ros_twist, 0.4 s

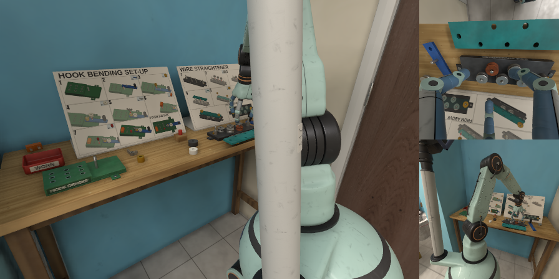R 316 -338 83, 15 -15 -98, 66 75 -1, 79, tips 0 -47 147, 41 24 146, -41 24 146. Base. Camera -162 439 364, 59 -70 -41, -76 -65 2

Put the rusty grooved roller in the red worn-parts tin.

twist: {linear: {x: 0.000, y: 0.000, z: -0.036}, angular: {x: 0.21, y: 0.22, z: 0.00}}
gripper: {position: 0.041}
thumb: {thumb_x: 0.000, thumb_y: 0.027, thumb_z: 0.000}
index: {index_x: -0.023, index_y: -0.013, index_z: 0.000}
middle: {middle_x: 0.023, middle_y: -0.013, middle_z: 0.000}
cmd_vel: {linear: {x: 0.000, y: 0.000}, angular: {z: 0.000}}
